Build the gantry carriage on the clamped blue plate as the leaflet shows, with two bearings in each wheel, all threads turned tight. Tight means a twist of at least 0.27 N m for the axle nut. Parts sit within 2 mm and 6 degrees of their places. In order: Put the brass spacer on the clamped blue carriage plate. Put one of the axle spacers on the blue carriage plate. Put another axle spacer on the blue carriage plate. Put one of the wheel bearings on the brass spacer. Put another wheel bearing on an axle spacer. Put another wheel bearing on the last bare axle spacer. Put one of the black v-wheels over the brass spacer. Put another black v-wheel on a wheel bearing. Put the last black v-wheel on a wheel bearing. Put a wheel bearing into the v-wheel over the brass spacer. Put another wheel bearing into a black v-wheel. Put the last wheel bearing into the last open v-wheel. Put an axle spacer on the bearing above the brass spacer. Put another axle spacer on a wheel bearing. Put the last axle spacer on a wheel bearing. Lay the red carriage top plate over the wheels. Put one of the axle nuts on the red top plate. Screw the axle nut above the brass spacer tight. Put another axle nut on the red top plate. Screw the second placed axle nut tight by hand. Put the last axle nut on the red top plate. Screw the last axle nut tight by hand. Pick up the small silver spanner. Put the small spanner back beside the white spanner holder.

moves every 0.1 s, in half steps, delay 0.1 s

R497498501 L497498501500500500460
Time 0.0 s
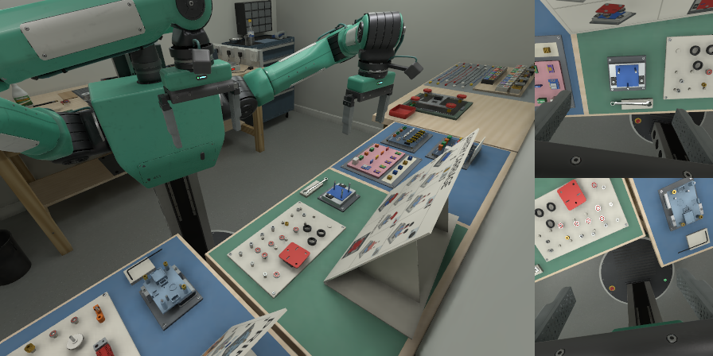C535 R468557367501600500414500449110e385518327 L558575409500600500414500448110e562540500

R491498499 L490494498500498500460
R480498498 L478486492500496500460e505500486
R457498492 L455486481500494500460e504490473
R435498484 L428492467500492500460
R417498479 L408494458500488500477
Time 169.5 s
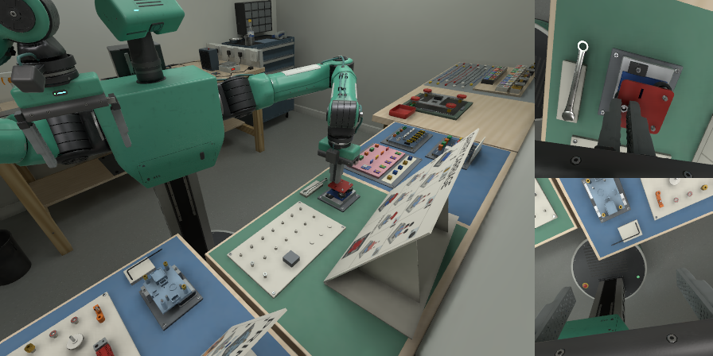C535 R417557354500600500414500449110e335530322 L546624418500600500575500433007e564566509

L497498501498526499500
L497498501500572500500
L497498501500604500500e500494500
L497498501500614500500
L497498501500614500500
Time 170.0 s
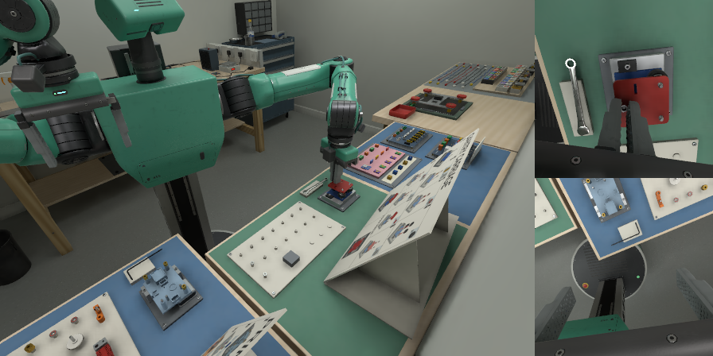C535 R417557354500600500414500449110e335530322 L546624418500600500537500407007e564566509

L497498501500614500500
L497498501500616500500
L497498501500616500500e500494493
L497498501500614500500
L497498501501614498500
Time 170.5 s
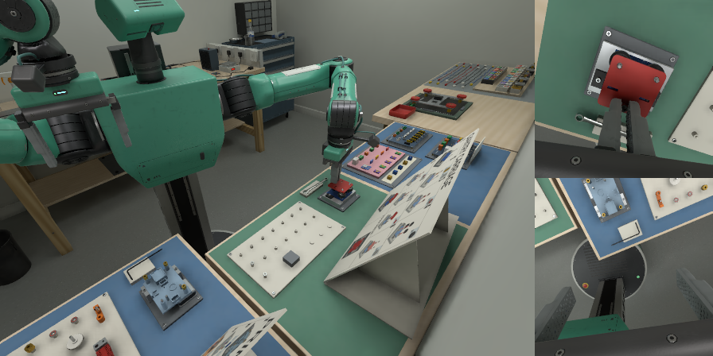C535 R417557354500600500414500449110e335530322 L546624418500600500434500425007e564566510

L497498501501614498500
L497498501500614500500
L497498501500616500500e499494497
L497498501500616500500
L497498501500614500500
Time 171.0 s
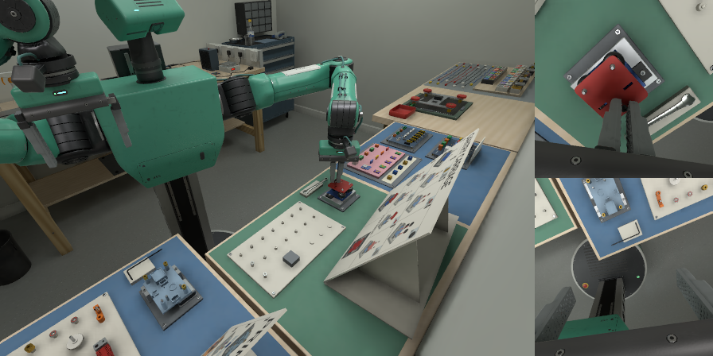C535 R417557354500600500414500449110e335530322 L546624418500600500403500524007e564566510

L497498501500614500500
L497498501500614500500
L497498501500616500500e501494496
L497498501500616500500
L497498501500614500500
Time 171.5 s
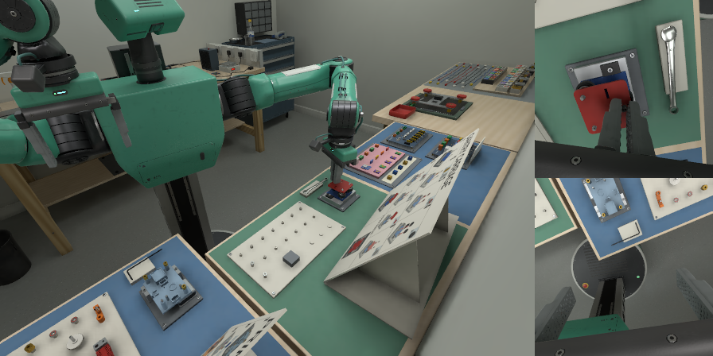C535 R417557354500600500414500449110e335530322 L546624418500600500476500597007e564566509

L497498501500614500500
L497498501498614499500
L497498501498614499500e499496497
L497498501500616500500
L497498501500590500500
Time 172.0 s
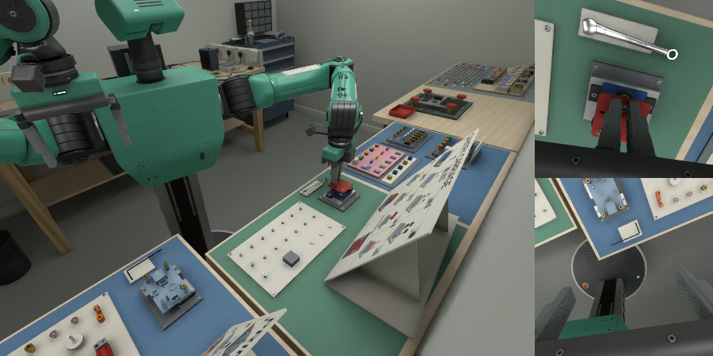C535 R417557354500600500414500449110e335530322 L546624418500600500575500567007e564566509

L497498501500542500500
hold
hold
L496498502500500500510
L496498502500500500507
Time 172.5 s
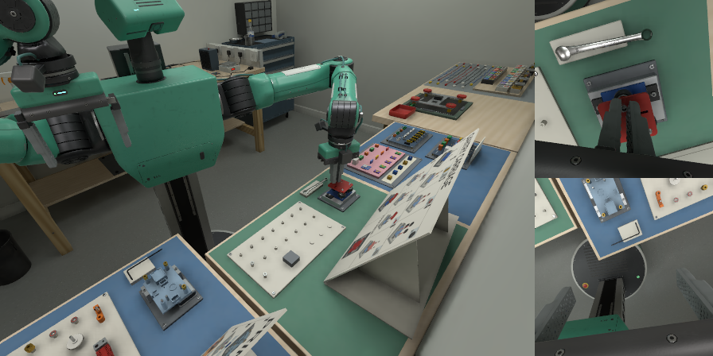C535 R417557354500600500414500449110e335530322 L546624418500600500595500531007e564566509

L497498501500492500500
L500498500500452500500
L499498502500408500500
L499498502498388499500e498492496
L497498501498386499500
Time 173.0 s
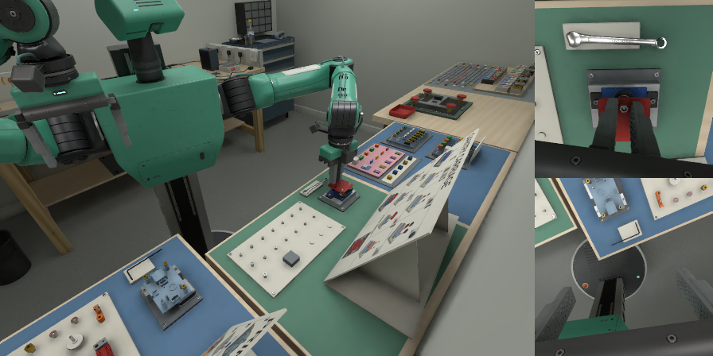C535 R417557354500600500414500449110e335530322 L546624418500600500578500563014e564566510

L497496501500386500500
L497498501502386501500
L499498502500384500500
L499498502500384500500
L499498502500386500500
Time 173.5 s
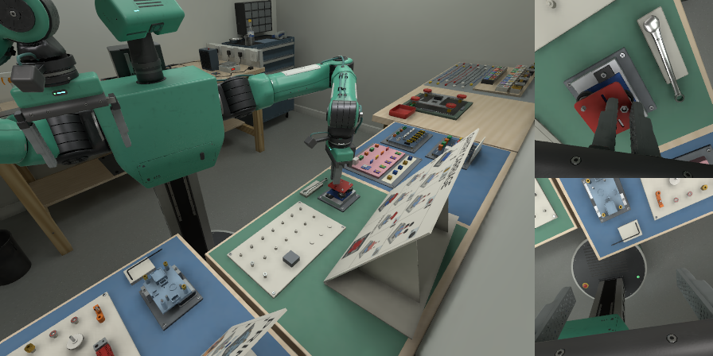C535 R417557354500600500414500449110e335530322 L546624418500600500470500595014e564566510

L497498501500386500500e501492496
L497500501500386500500
L497498501500386500500
L499498502500384500500
L499498502500384500500
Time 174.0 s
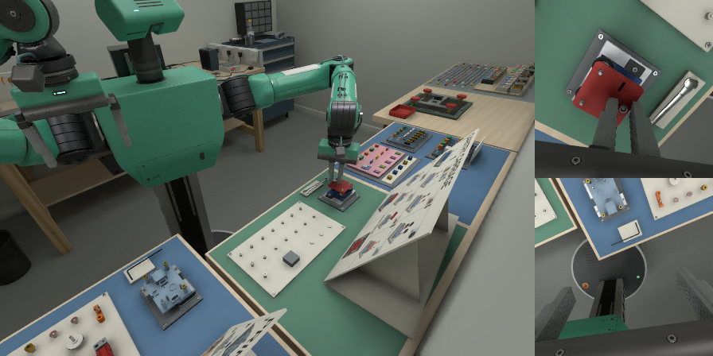C535 R417557354500600500414500449110e335530322 L546625418500600500402500518014e564566509

L497498501500386500500e501494496
L497498501500386500500
L497496501498386499500
L499498502500386500500
L499498502500386500500e501492496
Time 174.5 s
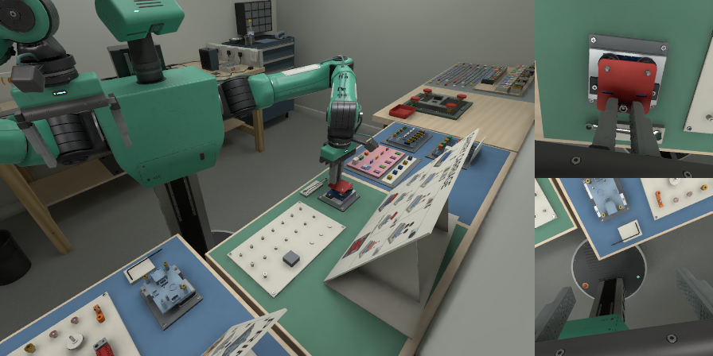C535 R417557354500600500414500449110e335530322 L546624418501600500439500421014e564566509

L497498501500384500500
L497498501498384499500
L499498502498386499500
L499498502500386500500
L497498501499392502500
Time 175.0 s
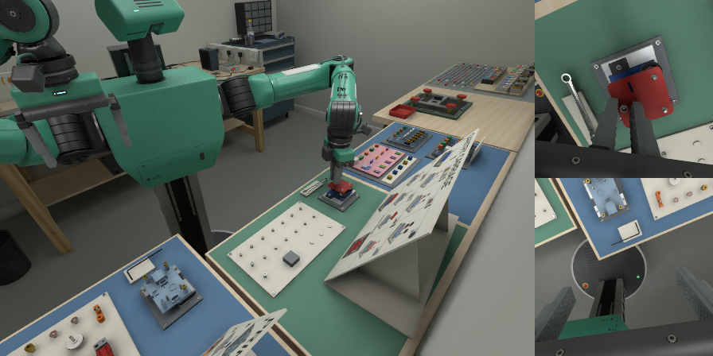C535 R417557354500600500414500449110e335530322 L546624418501600500542500409014e564566509

L497498501500434500500
L497498501498478499500
L497498501
L499498502500500500500
L499498502500500500486
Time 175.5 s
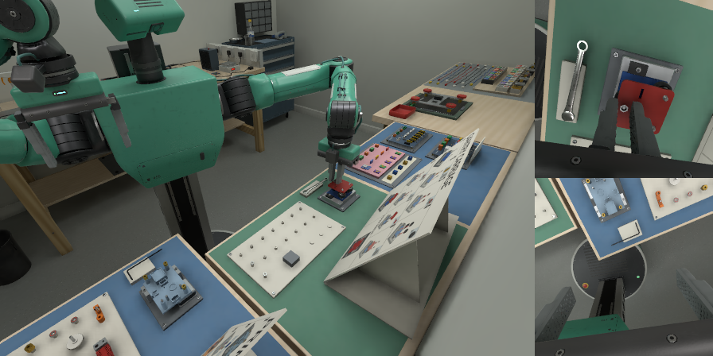C535 R417557354500600500414500449110e335530322 L546625418501600499574499433014e564566510

Le499490497
L497498501
hold
L497498501500508500500
L497498501500548500500
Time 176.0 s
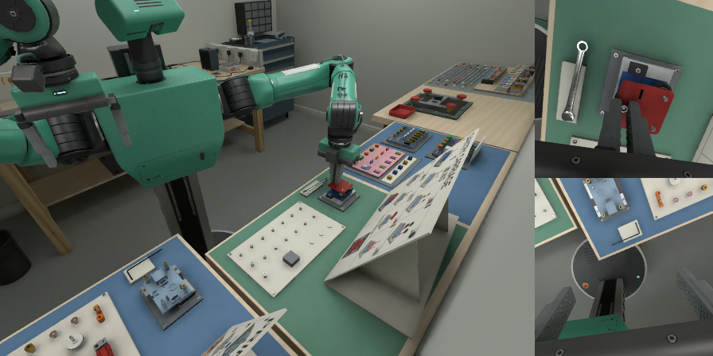C535 R417557354500600500414500449110e335530322 L546624418500600499575499433007e564565510

L497498501501592498500
L497498501501610498500
L497498501500614500500
L497498501500616500500
L497498501500616500500e499492497
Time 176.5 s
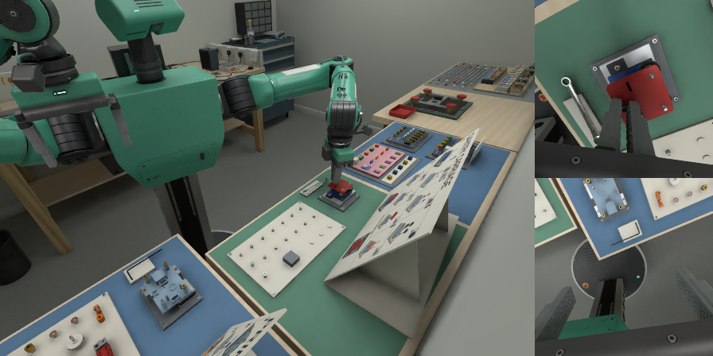C535 R417557354500600500414500449110e335530322 L546624418501600499494500400007e564566510

L497498501500614500500
L497498501500614500500
L497498501501614498500
L497498501501614498500
L497498501500616500500
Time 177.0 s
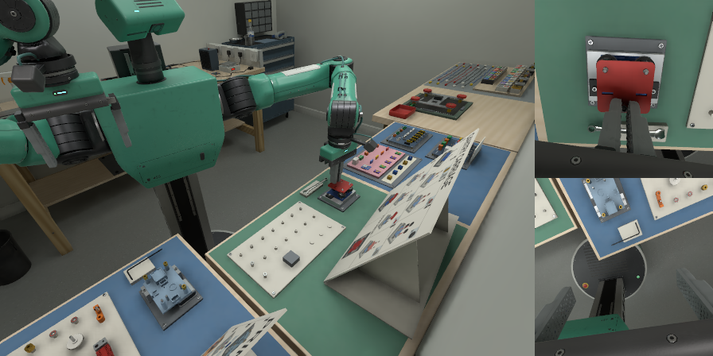C535 R417557354500600500414500449110e335530322 L546625418500600499414500450007e564566510

L497498501500616500500e500494493
L497498501501614498500
L497498501501614498500
L497498501500614500500
L497498501500614500500
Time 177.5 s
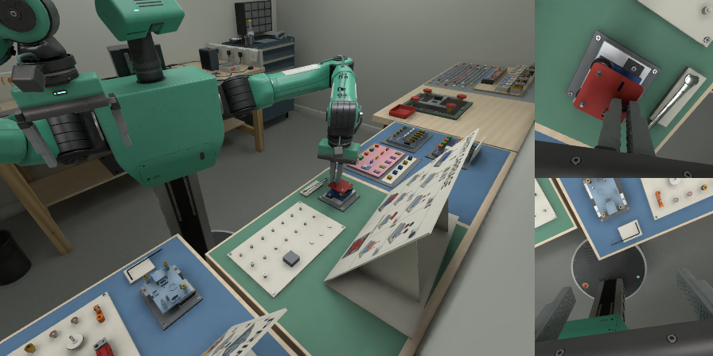C535 R417557354500600500414500449110e335530322 L546625418501600500415501553007e564566509

L497498501500616500500e500494500
L497498501500616500500
L497498501500614500500
L497498501500614500500
L497498501500614500500
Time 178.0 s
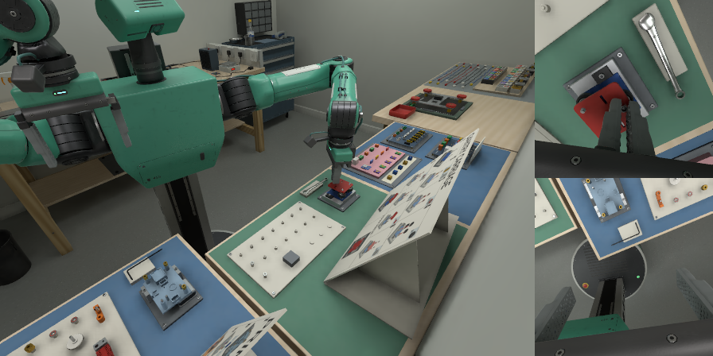C535 R417557354500600500414500449110e335530322 L546625418500600500519500598007e564566509

L497498501500616500500e501494496
L497498501500616500500
L497498501500606500500
L497498501500566500500
hold
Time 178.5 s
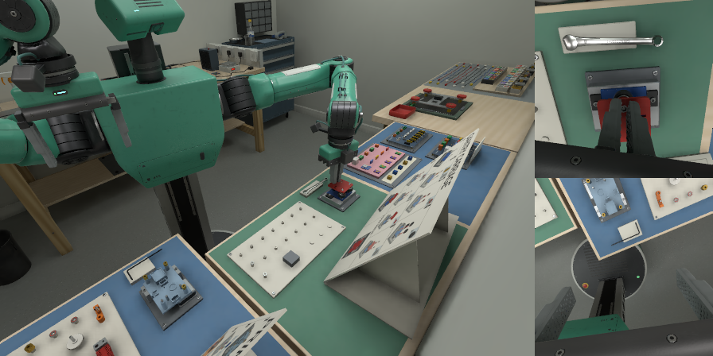C535 R417557354500600500414500449110e335530322 L546625418500600500594500535007e564566509

hold
L497498501500500500500
hold
L497498501500500500510
L497498501500500500507
hold
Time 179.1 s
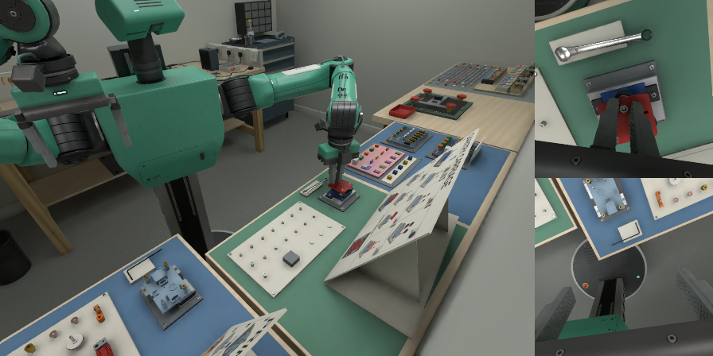C535 R417557354500600500414500449110e335530322 L546625418500600500595500531017e564566509

hold
L499498502498492499500
L499498502498452499500
L497498501500408500500
L497498501500390500500e501492498
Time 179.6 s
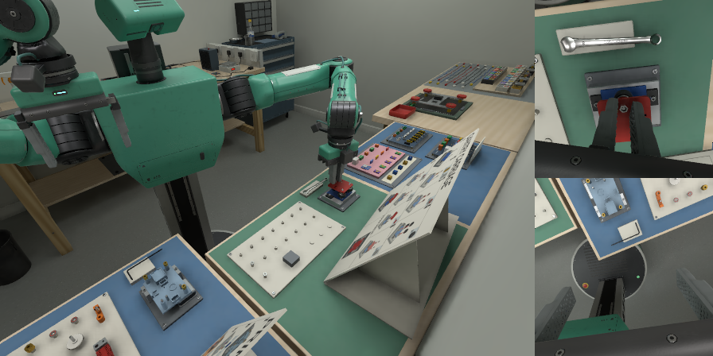C535 R417557354500600500414500449110e335530322 L546625418501600499584500554014e564566510

L497498501500386500500
L497496501500384500500
L499498502500384500500
L499498502500386500500
L499498502500386500500e501494496
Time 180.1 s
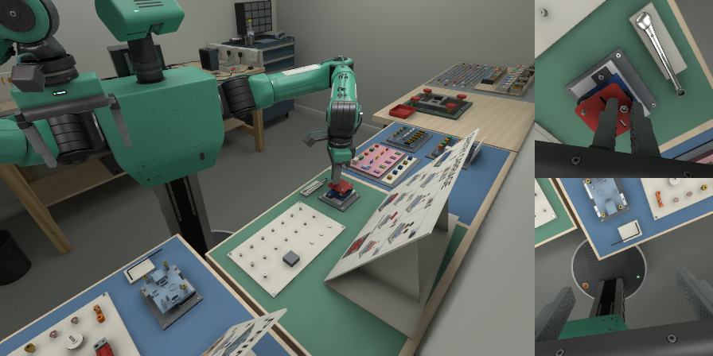C535 R417557354500600500414500449110e335530322 L546625418500600500481500598014e564566509

L497498501500386500500
L497498501498386499500
L496500502500384500500
L499498502500384500500
L499498502500386500500e500494500
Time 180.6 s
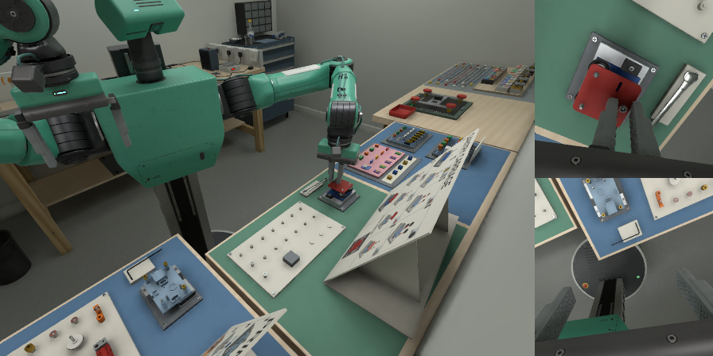C535 R417557354500600500414500449110e335530322 L546625418500600500404500528014e564566509

L497498501500386500500
L497496501500386500500
L497498501500384500500
L499498502498384499500
L499498502498386499500e499494497
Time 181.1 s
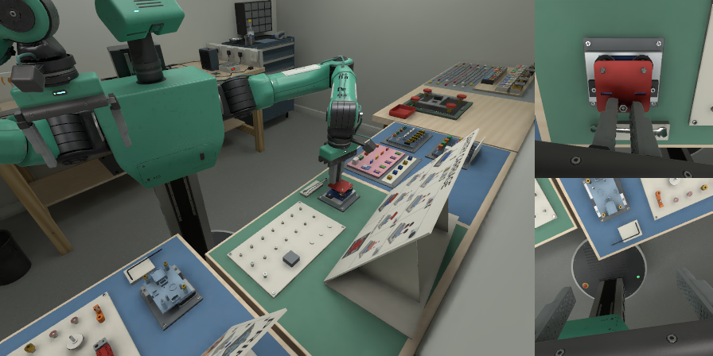C535 R417557354500600500414500449110e335530322 L546625418501600500431500428014e564566509

L497498501500386500500
L497498501499386502500
L497498501498386499500
L499498502500384500500
L499498502500384500500e501496496
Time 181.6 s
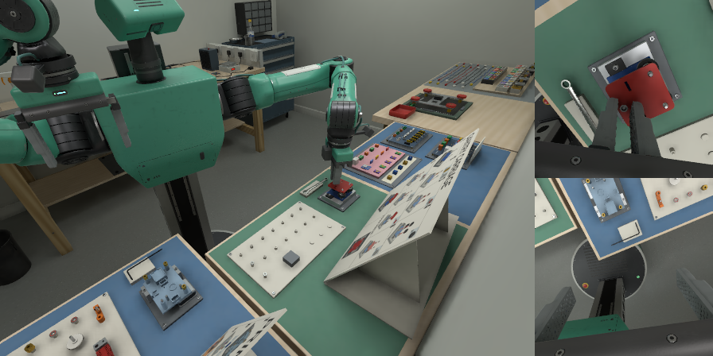C535 R417557354500600500414500449110e335530322 L546625418500600500532500405014e564566509

L497498501500394500500
L497496501498434499500
hold
L499500502500496500500
hold
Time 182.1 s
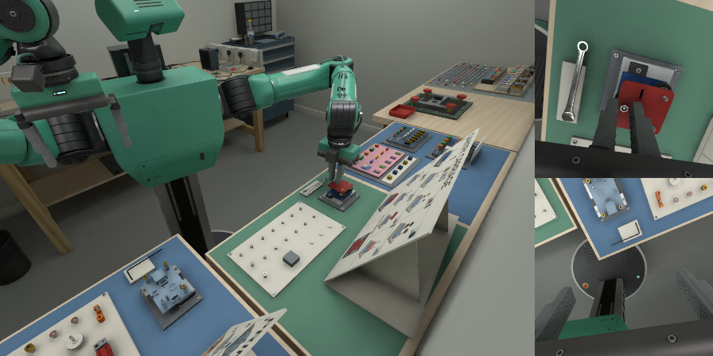C535 R417557354500600500414500449110e335530322 L546625418500600500575500434014e564566509

L497498501
L497498501500502500486
hold
hold
hold
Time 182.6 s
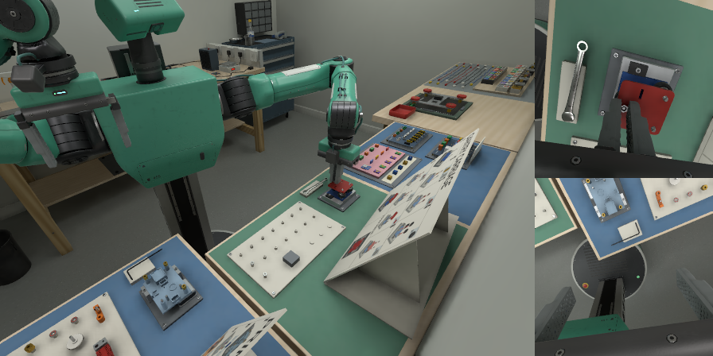C535 R417557354500600500414500449110e335530322 L546625418500600500574500433007e564566509

L497498501500508500500
L497498501500548500500
L497498501500590500500e501494496
L497498501500610500500
L497498501500614500500
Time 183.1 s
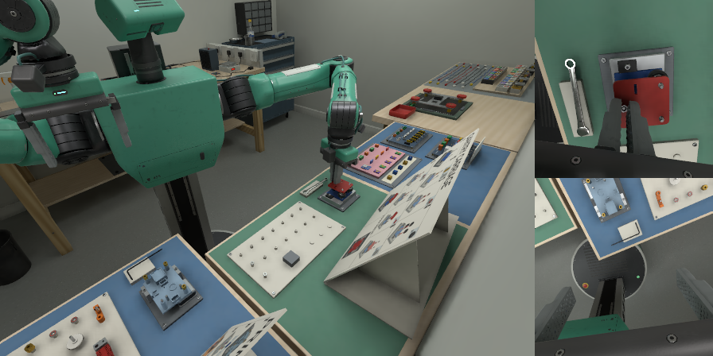C535 R417557354500600500414500449110e335530322 L546625418500600500526500404007e564566509

L499498502500614500500
L497498501500616500500
L497498501500616500500e501496496
L497498501500614500500
L497498501500614500500
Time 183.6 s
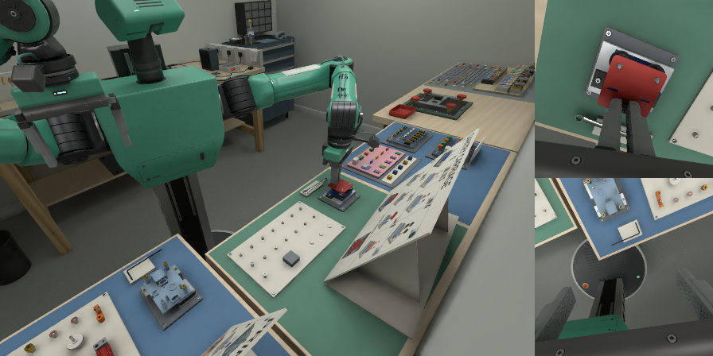C535 R417557354500600500414500449110e335530322 L546625418500600500427500432007e564566509

L497498501500616500500e500492500
L497498501498616499500
L497498501498614499500
L497498501501614498500
L497498501501614498500
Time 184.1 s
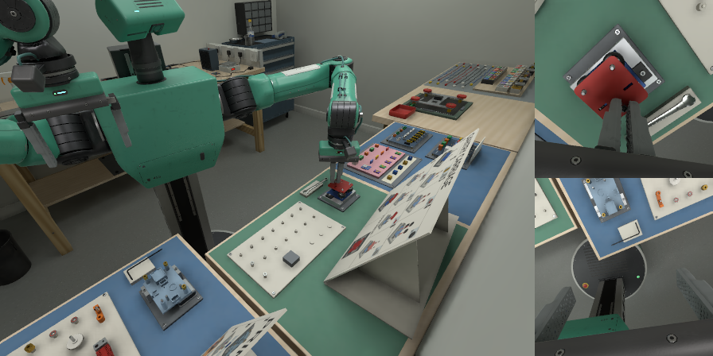C535 R417557354500600500414500449110e335530322 L546625418500600500406501534007e564566510

L497498501500614500500
L497498501500614500500e500494493
L497498501500616500500
L497498501500616500500
L497498501500614500500
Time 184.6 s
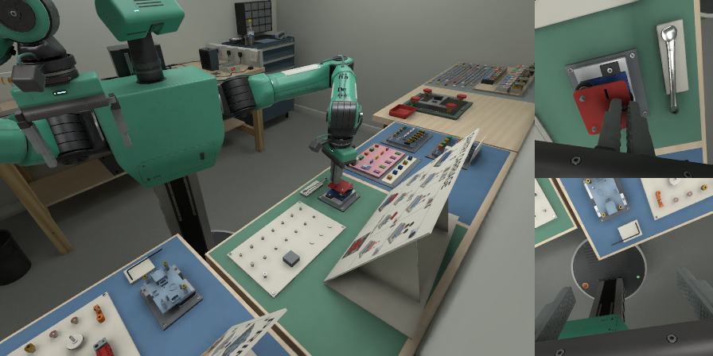C535 R417557354500600500414500449110e335530322 L546625418500600500487500599007e564566509

L497498501500614500500
L497498501500614500500e501496496
L497498501500616500500
L497498501500616500500
L496498502500606500500
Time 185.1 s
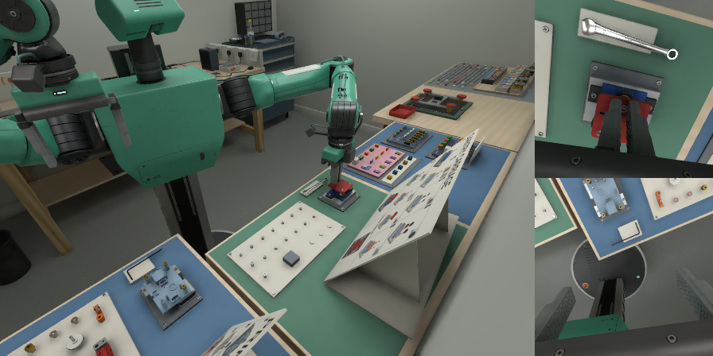C535 R417557354500600500414500449110e335530322 L546625418500600500575500566007e564566509

L496498502500566500500
L496498502500524500500
hold
hold
L497498501500498500510
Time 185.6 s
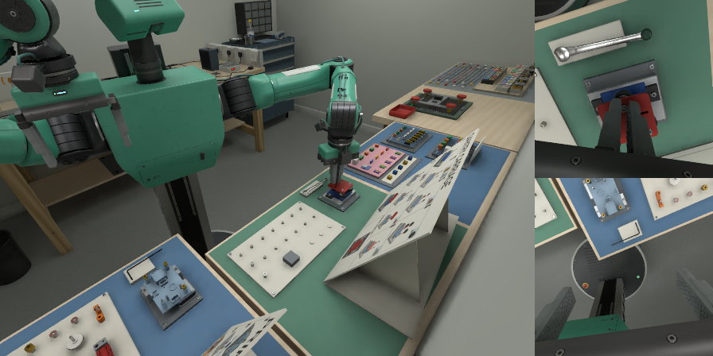C535 R417557354500600500414500449110e335530322 L546625418500600500595500530007e564567509

L497498501500498500507
hold
hold
L499498502500492500500
L499498502500454500500e500492500
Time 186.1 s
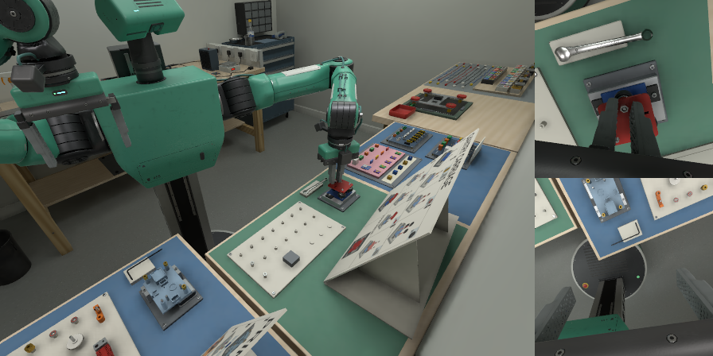C535 R417557354500600500414500449110e335530322 L546625418500600500595500532014e564567509

L497496501500412500500
L497496501500394500500
L497498501500390500500
L499500502500388500500
L499498502498390499500e499496497
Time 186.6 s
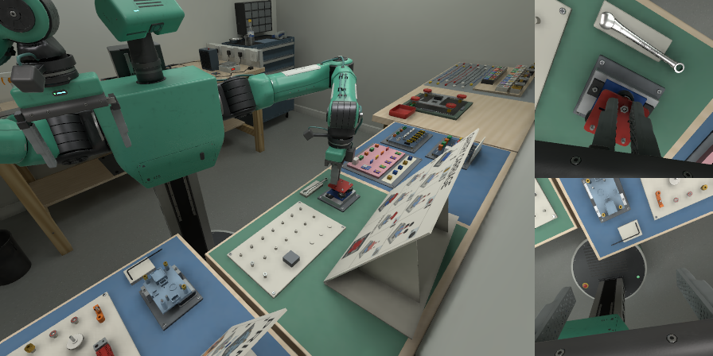C535 R417557354500600500414500449110e335530322 L546625418500600500538500593014e564566509

L497498501500390500500
L497498501500390500500
L499498502500390500500
L499498502500390500500
L497498501500390500500e501492496
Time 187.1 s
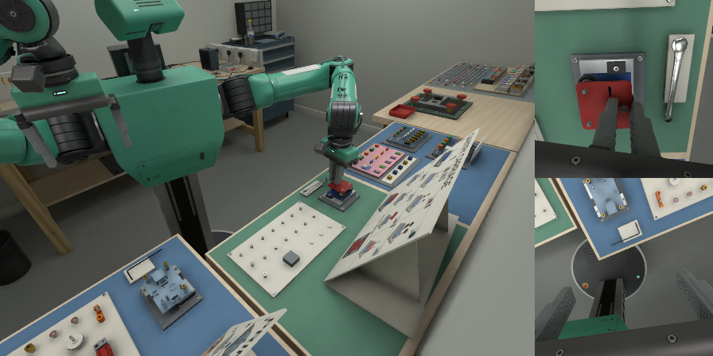C535 R417557354500600500414500449110e335530322 L546625418500600500431500572014e564567510

L497498501500390500500
L497496501500390500500
L499498502500390500500
L499498502500390500500
L497498501500390500500e501494498
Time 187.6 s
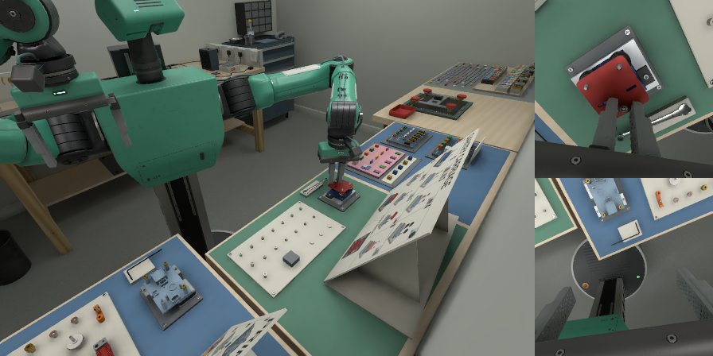C535 R417557354500600500414500449110e335530322 L546625418500600500401500486014e564566509

L497498501500390500500
L497498501498390499500
L499498502498390499500
L499498502500398500500
L497498501500436500500e501490498
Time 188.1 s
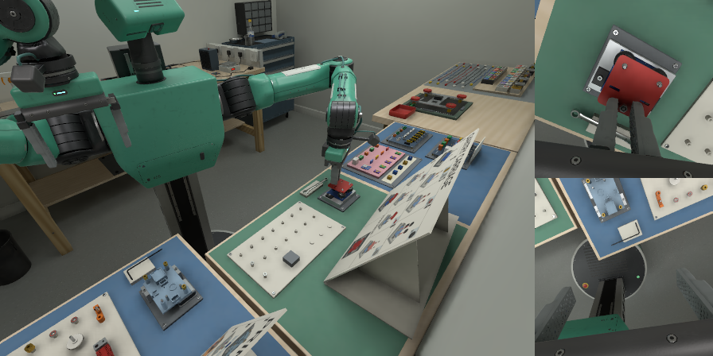C535 R417557354500600500414500449110e335530322 L546625418501600500462500408014e564566509

L497498501500478500500
hold
hold
L499498502498500499486
hold
hold
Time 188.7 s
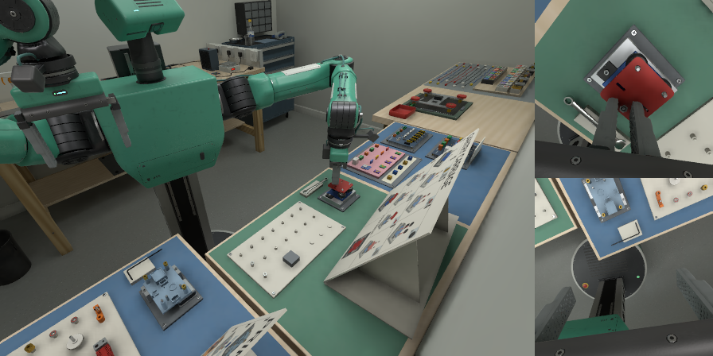C535 R417557354500600500414500449110e335530322 L546625418501600500480500402007e564565510

hold
L497498501500508500500
L497498501500546500500
L497498501500588500500
L497498501502606501500
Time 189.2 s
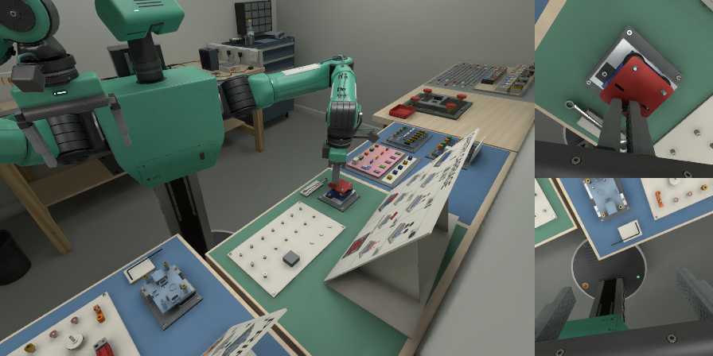C535 R417557354500600500414500449110e335530322 L546625418501600500465500406007e564566509

L497498501502608501500
L497498501500608500500
L497498501500610500500e501494496
L497498501500610500500
L497498501498608499500
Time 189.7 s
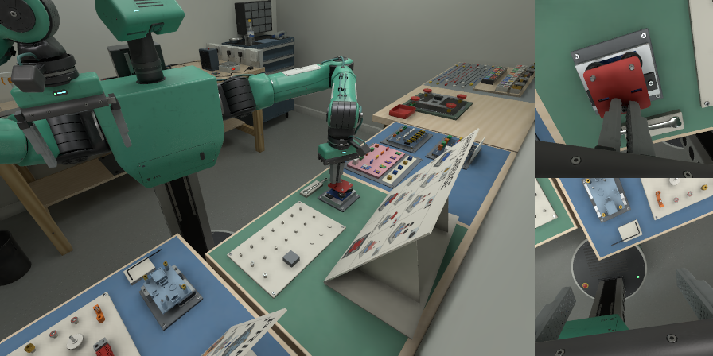C535 R417557354500600500414500449110e335530322 L546625418500600500402500481007e564566509

L497498501498608499500
L497498501501610498500
L497498501501610498500e501492498
L497498501500610500500
L497498501500610500500
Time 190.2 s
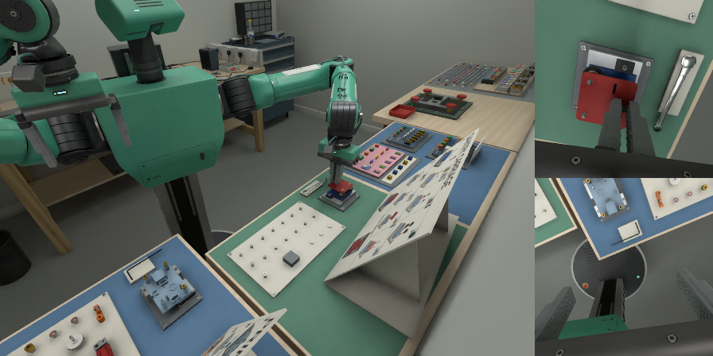C535 R417557354500600500414500449110e335530322 L546625418500600500434500575007e564566509

L497498501500608500500
L497498501500608500500
L497498501500610500500
L497498501500610500500e500492500
L497498501500608500500
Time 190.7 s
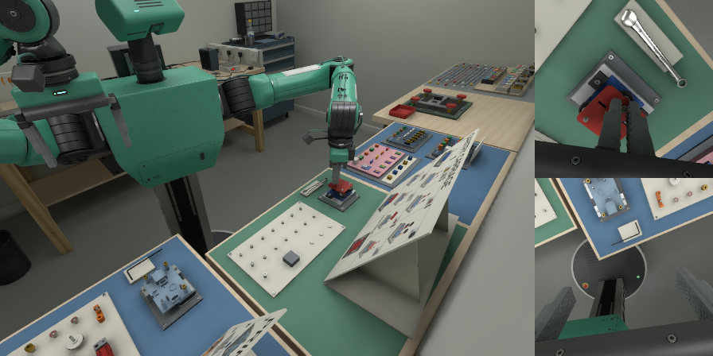C535 R417557354500600500414500449110e335530322 L546625418500600500541500591007e564566509

L497498501500608500500
L497498501500602500500
L497498501500564500500
L497498501500524500500
hold
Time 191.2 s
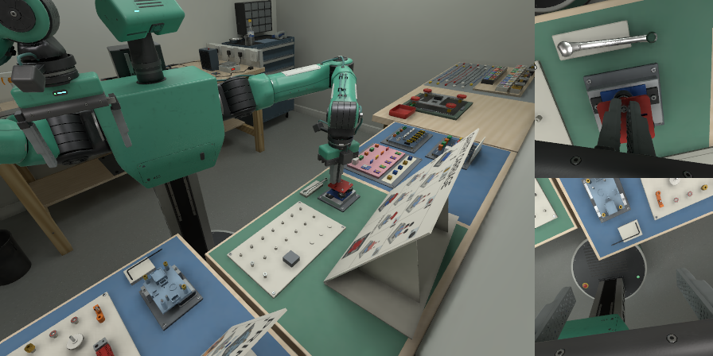C535 R417557354500600500414500449110e335530322 L546625418500600500593500536007e564566509

hold
L497498501498500499510
L497498501498500499507
hold
hold
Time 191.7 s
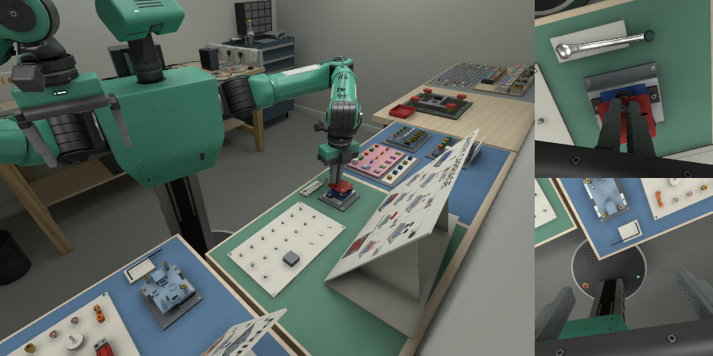C535 R417557354500600500414500449110e335530322 L546625418500600499594500535007e564566510

hold
hold
L497496501
L496488499500498500500
L490478493500492500500
